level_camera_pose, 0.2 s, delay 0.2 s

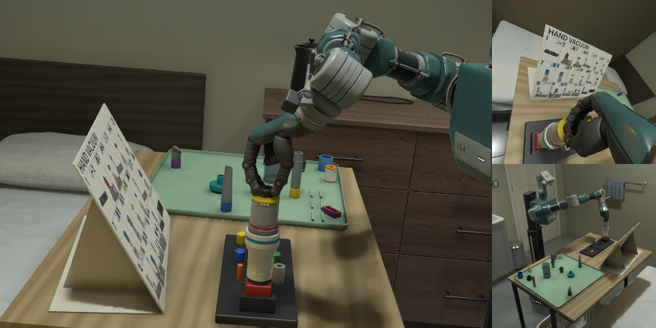R 62 378 1067, 0 100 -1, -79 0 61, 19, tips 15 30 124, 24 64 125, 6 65 126, -10 42 57, -22 42 52. Base. Camera 615, 2 31 95, 100 -7 0
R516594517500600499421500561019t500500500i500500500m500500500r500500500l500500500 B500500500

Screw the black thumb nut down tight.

R516594517500600500431500572005t502511497i499496499m499491497r500501499l500500499
